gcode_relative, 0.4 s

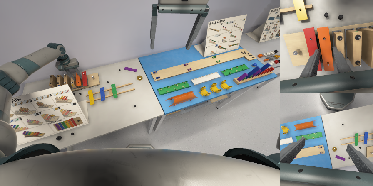R 511 -107 1268, 0 0 -100, 0 100 0, 128. L 672 505 855, 0 0 -100, -35 94 0, 40. Base. Head 1 58. Camera 125 3 1539, 52 1 -85, 2 -100 0

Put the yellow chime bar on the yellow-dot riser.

T2 G91 G1 X0.4 Y-0.2 Z18.7 A0.0 B0.0 C0.0 S46.8
